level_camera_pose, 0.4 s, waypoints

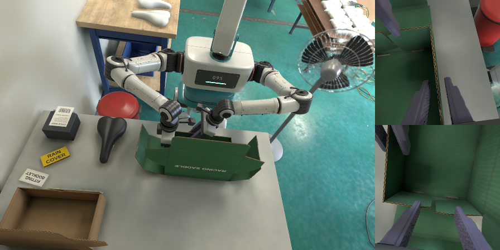R 18 875 487, 0 100 -2, -5 -2 -100, 62. L 129 912 577, -42 91 2, 4 0 100, 27. Base. Camera 1781, 10 81 57, 99 -12 0
R505719372500600498495498400062 L532728394458591502504500600027 B500500500

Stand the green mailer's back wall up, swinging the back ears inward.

R504720372500600500496500400063 L532723394458591501503500600030
